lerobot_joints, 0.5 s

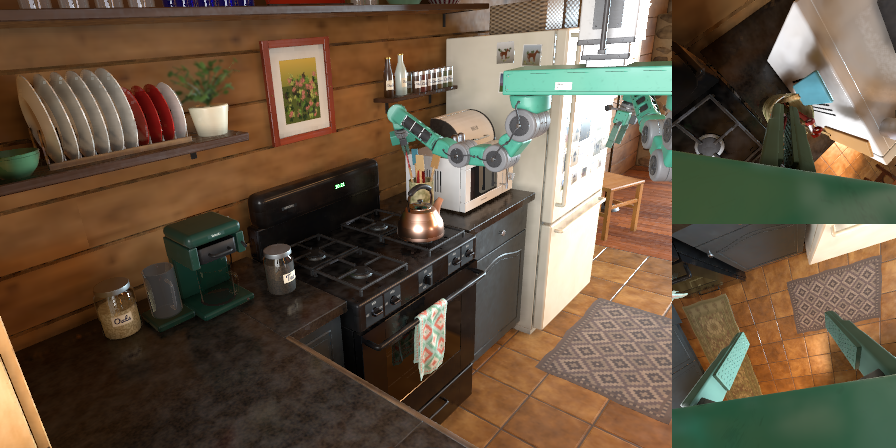R joints -24 36 66 13 138 143 -112, 545 63 335, -3 24 -97, 99 -9 -5, 104. L joints 83 36 38 44 157 134 -88, 186 867 294, 46 10 -88, 52 -84 17, 5. Torso joints 591. Base. Camera -1701 -371 816, 69 63 -36, 65 -75 -8
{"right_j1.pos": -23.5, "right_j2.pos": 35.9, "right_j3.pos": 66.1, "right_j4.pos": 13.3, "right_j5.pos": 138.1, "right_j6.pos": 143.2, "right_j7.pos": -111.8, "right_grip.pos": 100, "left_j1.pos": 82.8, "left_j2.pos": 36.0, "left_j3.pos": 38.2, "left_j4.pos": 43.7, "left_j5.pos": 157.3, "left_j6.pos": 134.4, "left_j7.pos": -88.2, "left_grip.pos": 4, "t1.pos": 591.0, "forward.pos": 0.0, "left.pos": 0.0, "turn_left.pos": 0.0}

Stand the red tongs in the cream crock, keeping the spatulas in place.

{"right_j1.pos": -23.6, "right_j2.pos": 36.0, "right_j3.pos": 66.0, "right_j4.pos": 13.3, "right_j5.pos": 138.1, "right_j6.pos": 143.1, "right_j7.pos": -111.8, "right_grip.pos": 100, "left_j1.pos": 83.3, "left_j2.pos": 36.6, "left_j3.pos": 38.0, "left_j4.pos": 42.8, "left_j5.pos": 158.2, "left_j6.pos": 135.1, "left_j7.pos": -91.9, "left_grip.pos": 18, "t1.pos": 591.0, "forward.pos": -0.3, "left.pos": -0.1, "turn_left.pos": 0.0}
